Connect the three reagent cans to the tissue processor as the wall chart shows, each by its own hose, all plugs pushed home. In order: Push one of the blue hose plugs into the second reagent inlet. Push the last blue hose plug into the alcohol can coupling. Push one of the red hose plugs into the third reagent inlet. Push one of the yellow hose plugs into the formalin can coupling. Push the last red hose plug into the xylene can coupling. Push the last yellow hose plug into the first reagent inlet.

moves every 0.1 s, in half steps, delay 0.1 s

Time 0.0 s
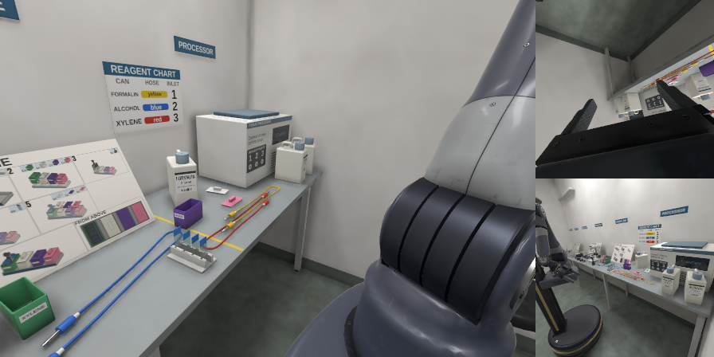C520 R593567380471566569408502460110e584450323

hold
B502498500
B507491500
R500500502 B514482500
B520474500
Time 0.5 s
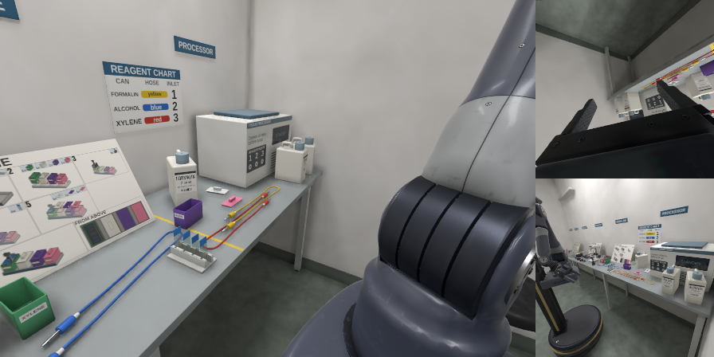C520 R593567385471566569408502460110e584450328

B526467500
B531460501
B536454501
B538451501
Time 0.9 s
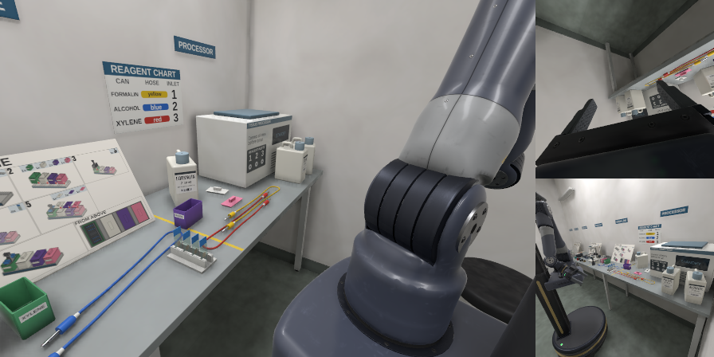C520 R596567406471566569409502460110e587450349

B540449500
B540449500
B541448500
B539451501
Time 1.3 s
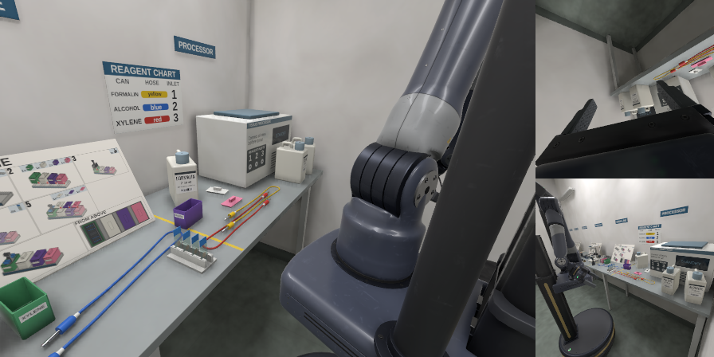C520 R599567435471566569409502460110e591450378

B535455501
B532459500
B526466500
B521473500
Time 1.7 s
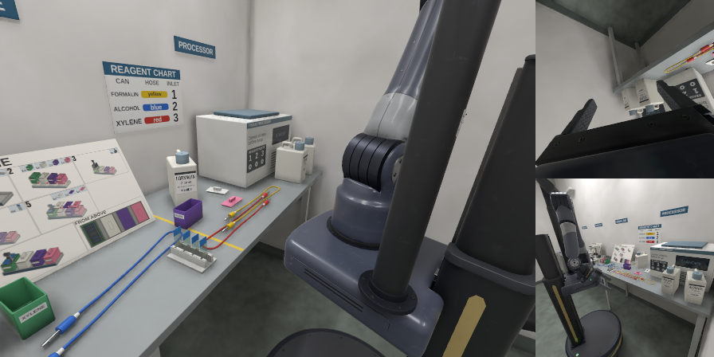C520 R602567458471566569409502459110e593450401

B515481501
B508490500
hold
hold
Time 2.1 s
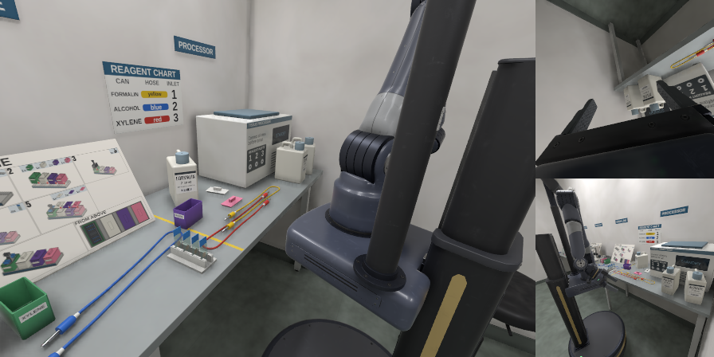C520 R603567465471566569409502459110e594450408

hold
hold
hold
R478500499498494500460
R454502495498486500460
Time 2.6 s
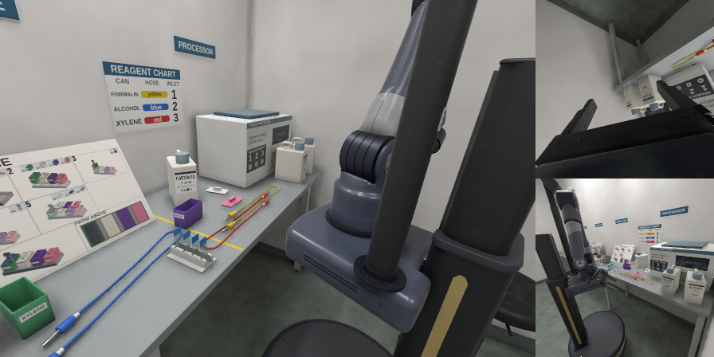C520 R602567464471566569409502459110e593450408

R428502493496476499460
R410504491496468499460
R396504487494464499460
R393504484494464501460
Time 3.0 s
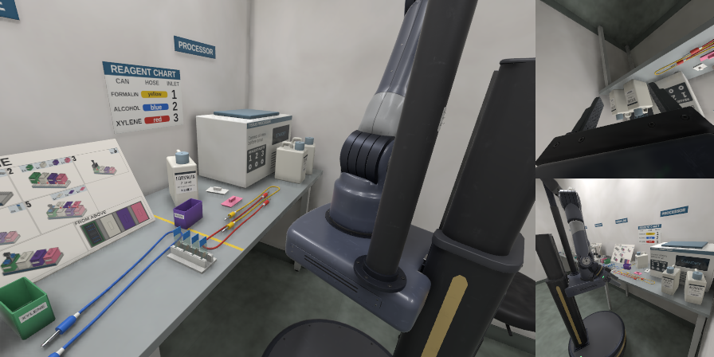C520 R586568463458568560419501442075e587448409

R393504484494462501462
R394504481496462501500
R395502477496462501500
R395502473496462501500
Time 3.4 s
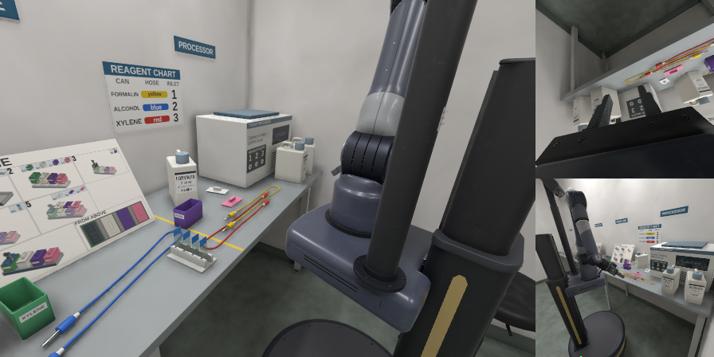C520 R562569459444571543438499422039e579447412

R394502470496462499500
R395502465496464501500
R397500459496464501500
R398500455496462501500
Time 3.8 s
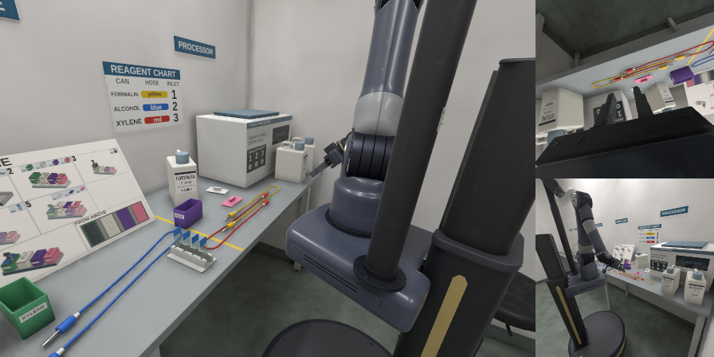C520 R540570452435572523462496408032e570447414

R401500451496462501500
R403500450496462501500
R406500446498462501500
R405500442498462501500
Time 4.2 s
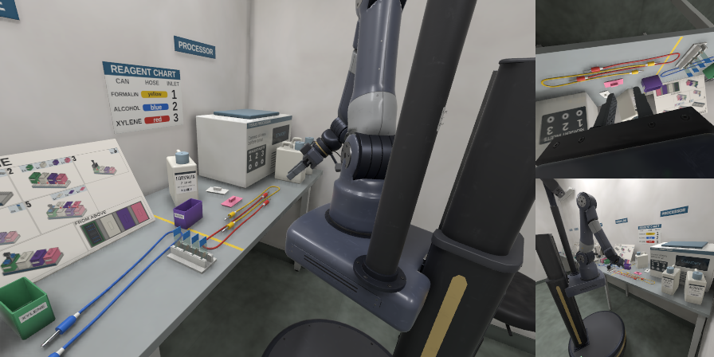C520 R518570441432573502490493401032e560447415

R406500438498464501500
R410500437497464503500
R411498435497462503500
R409498435498464501500
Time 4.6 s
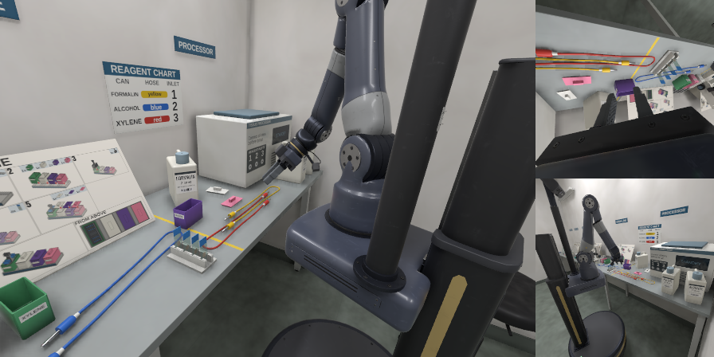C520 R498570428434572481519491402032e548448414

R411500433500466502500
R414500432499466504500
R414500430499466504500
R416502428499466504500
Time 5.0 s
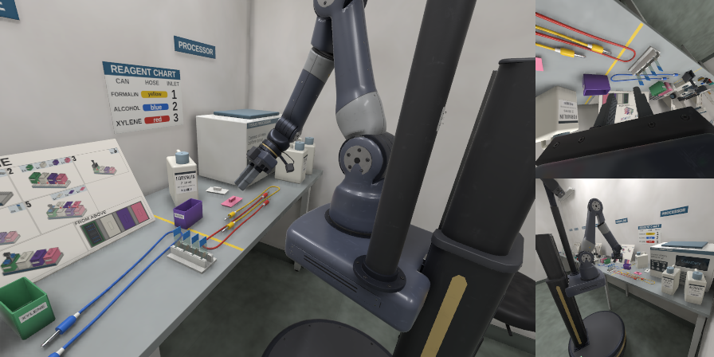C520 R479570413440572464544491411032e536451412

R419504427497468503500
R421504427500468502500
R419506427500468502500
R421508427499470504500
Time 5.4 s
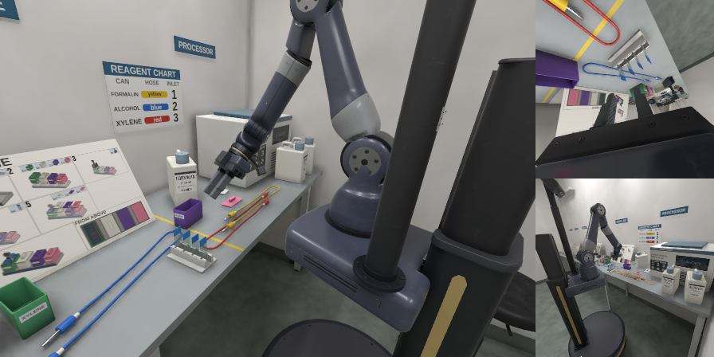C520 R462572397451571450565492424032e522456408

R421510427499470504500
R423512426501470504500
R425514426501470504500
R425516426501468506500
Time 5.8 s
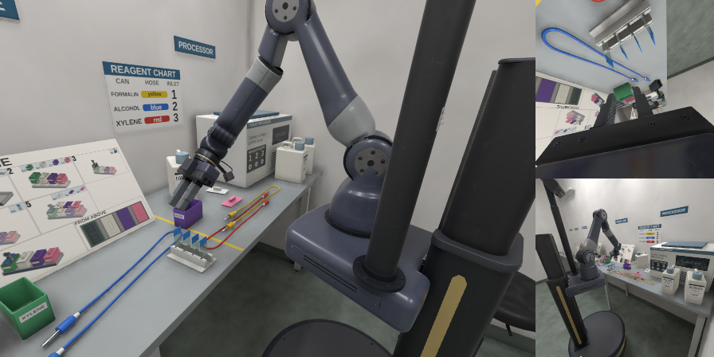C520 R444575382462570440581493441032e508464402

R427520427501470506500
R430524425501472504500
R434528424501470504500
R440534424501472504500
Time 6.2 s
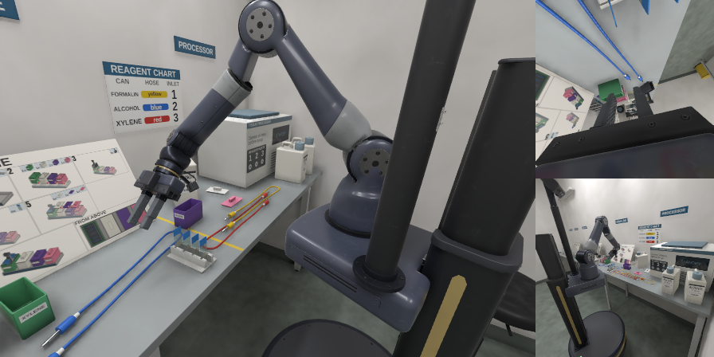C520 R428580365475570433592496462032e495476395

R449542422501476504500
R458546426503480505500
R470544437501488504500
R482540448500494502500
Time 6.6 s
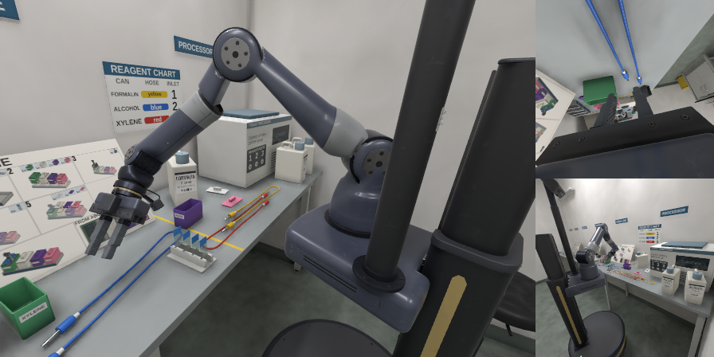C520 R418588351485571431597499478032e486487389

R492530465500498502500
R497518479
R500508490
hold
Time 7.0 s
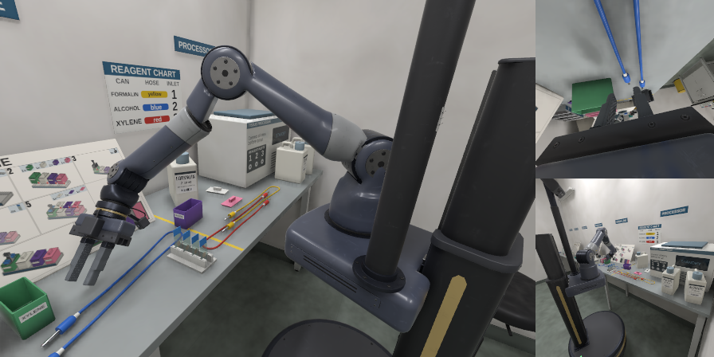C520 R415596342486571431598500481032e482494384

R501498502500500500500
hold
hold
hold
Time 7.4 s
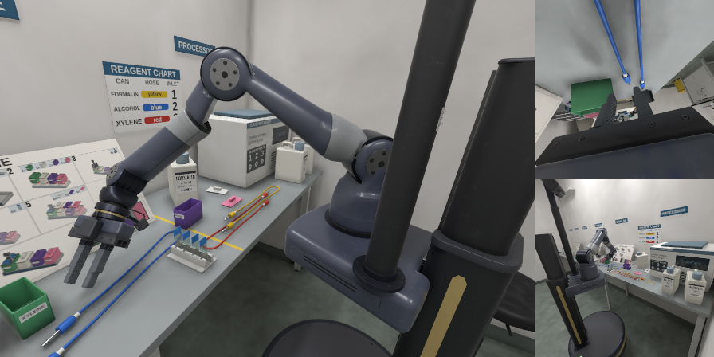C520 R415596342486571431598500481032e482494384

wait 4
R505510489500500500492
R505524479
R503536470
R502540466
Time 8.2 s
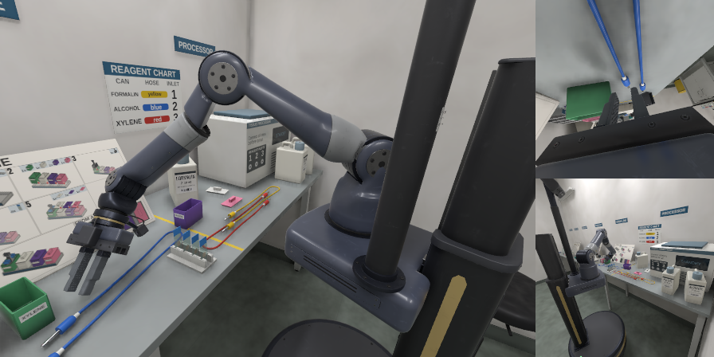C520 R415601338487571431598500481024e481498381

R502538466
R501530469
R499522477
R499516485
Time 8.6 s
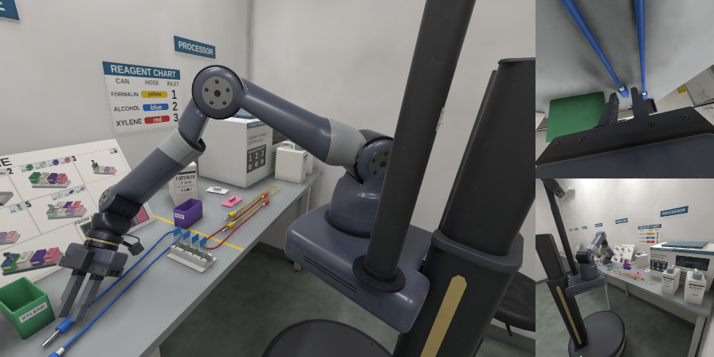C520 R415608331487571431598500481024e479504377

R500506492
hold
hold
R502498500500502500476
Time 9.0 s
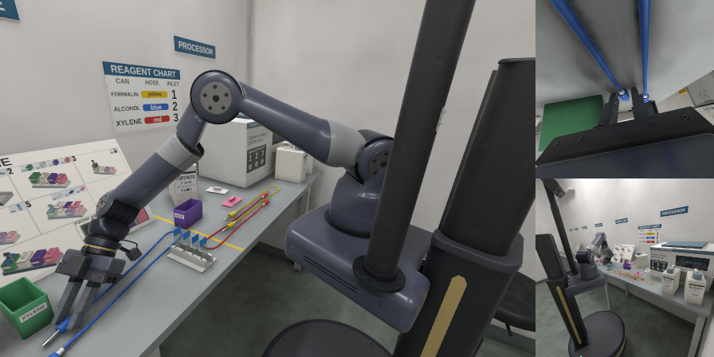C520 R414609330486571431598500481024e479505377

hold
hold
hold
hold
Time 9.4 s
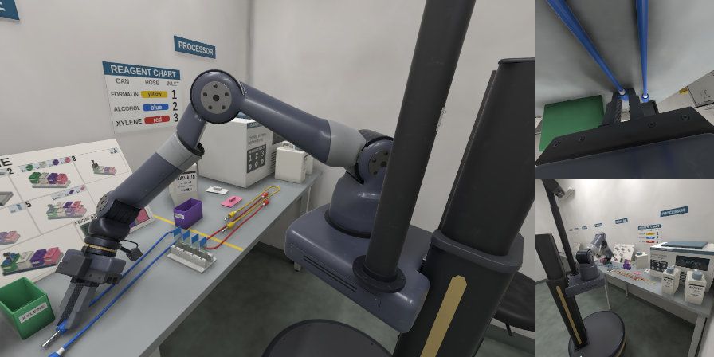C520 R414609330486571431598500480015e479505376

R502496500
R502494500
R502486500
R502478500
R502470500
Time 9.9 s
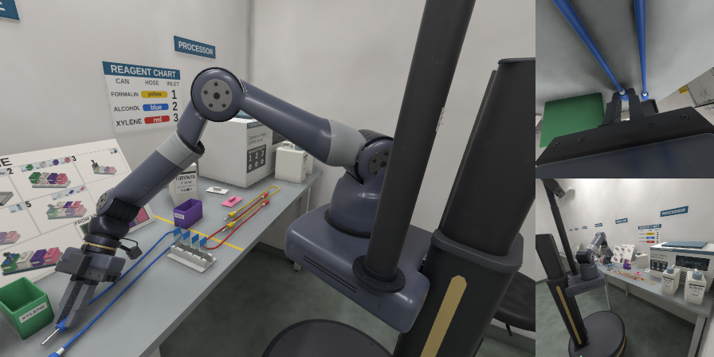C520 R414606330486571431598500480015e479503377

R502470500
R502480500
hold
hold
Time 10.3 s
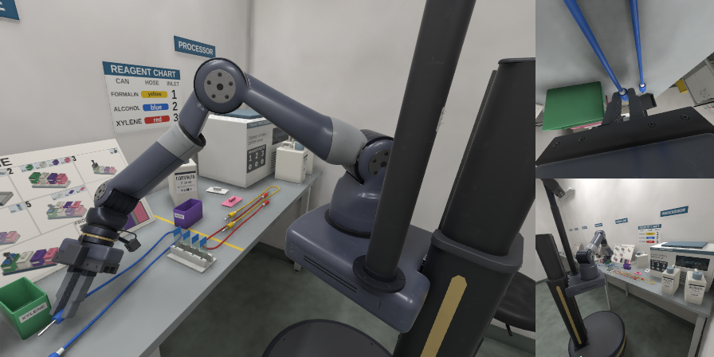C520 R414603330486571431598500480015e480500377

R502478500
R501454502
R501426506500502502500
R502408509500506502500
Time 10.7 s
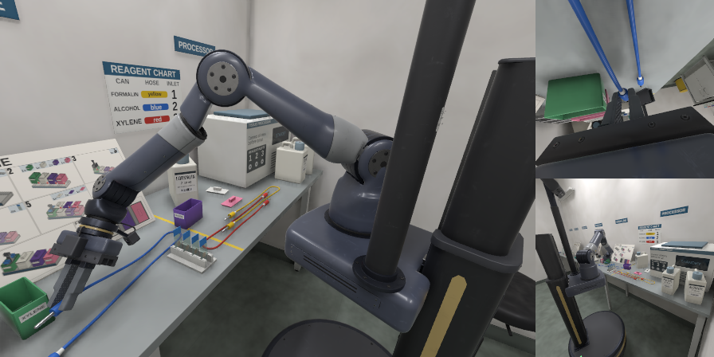C520 R414594331485571431598500479015e483493377

R503398515500510500500
R501392521498512500500
R503394530498514501500
R504394536498516501500
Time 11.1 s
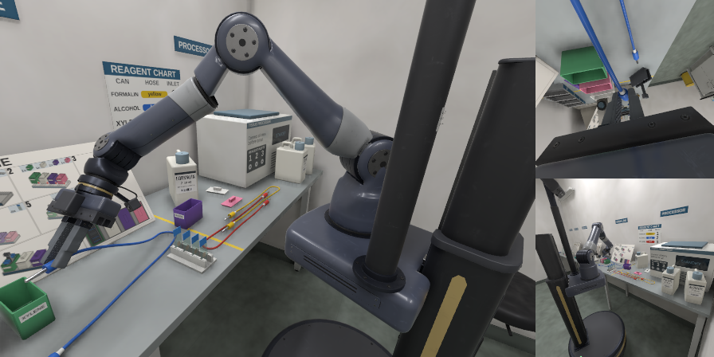C520 R414571336478570432595501470015e493477380

R507400541496518501500
R512400546496518501500
R516404553498518501500
R518406560497520503500
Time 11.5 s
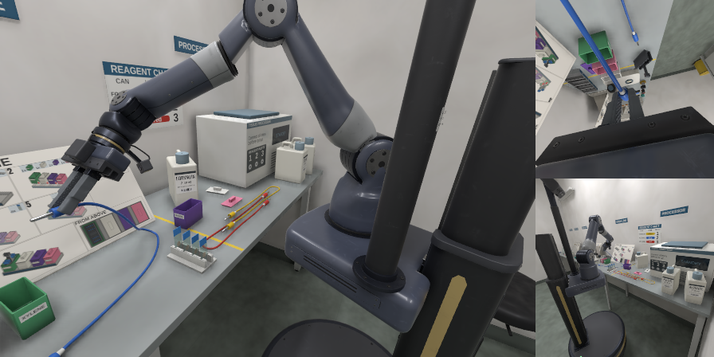C520 R416549346468568434590501457015e506464385

R521414565498520501500
R526418570498520501500
R532426573498520501500
R533432578498520501500
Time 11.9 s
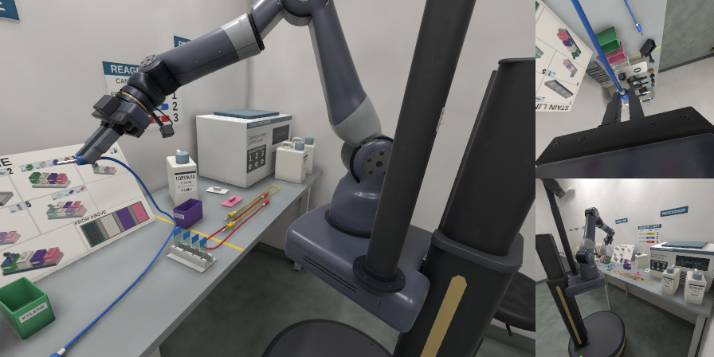C520 R422532360457566439583501444015e521454390

R537440587498522501500
R540450590500522500500
R543460595500524500500
R544472599500524500500
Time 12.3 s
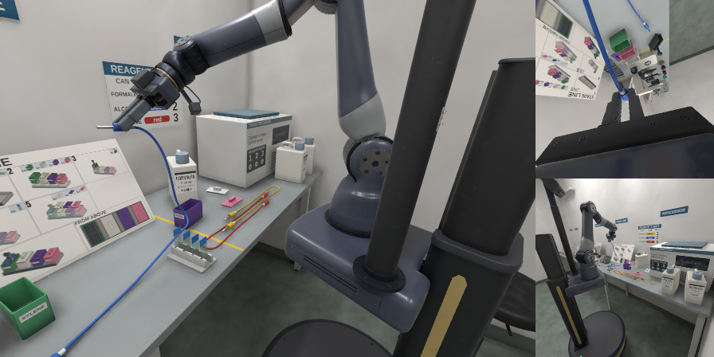C520 R430521379447565446572501430015e536447394

R545484601500526500500
R545496603500526500500
R543508603500526500500
R542518601500524498500
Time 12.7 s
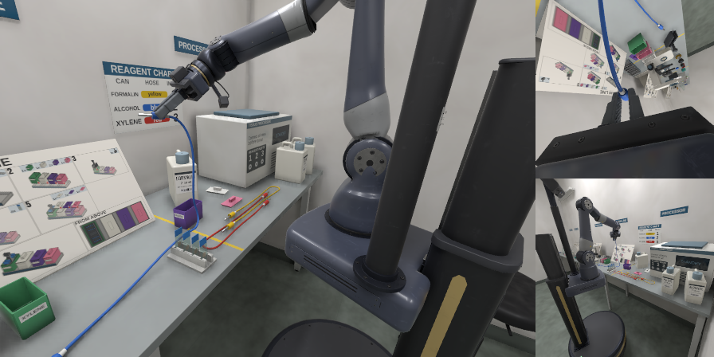C520 R440520401437565457557501418015e546445395

R539526602500524498500
R538534600499524498500
R538542600499526498500
R537546595500524498500
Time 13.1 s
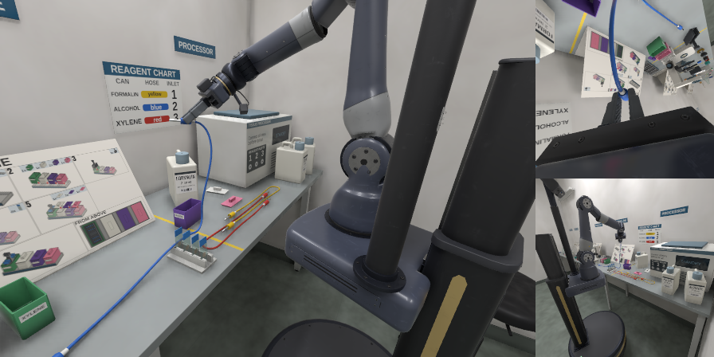C520 R449527423431565469540499409015e548445399

R535550593500522498500
R537554593500522498500
R542556590501522496500
R544556589501522496500
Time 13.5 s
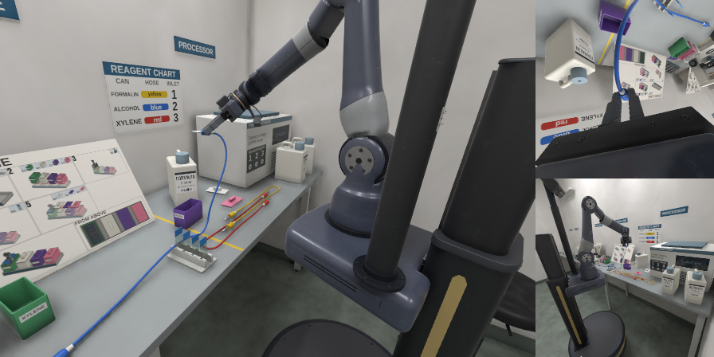C520 R457538443428566480525498403015e545447407

R545554585501522496500
R550554584501522496500
R554554583500524498500
R557554580500524498500
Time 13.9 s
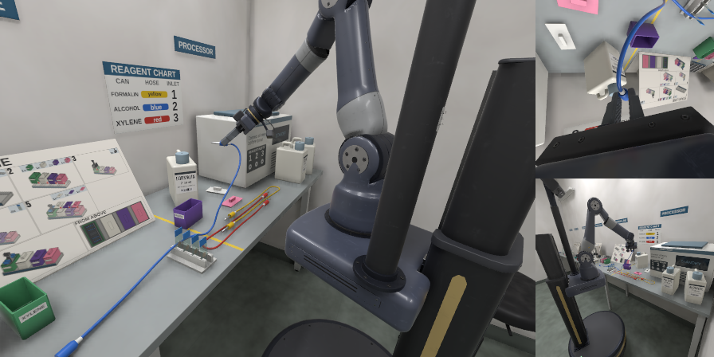C520 R468550462427568493508498400015e544450417

R559552578501522496500
R561550579501522496500
R563550579501524496500
R563548579501524496500
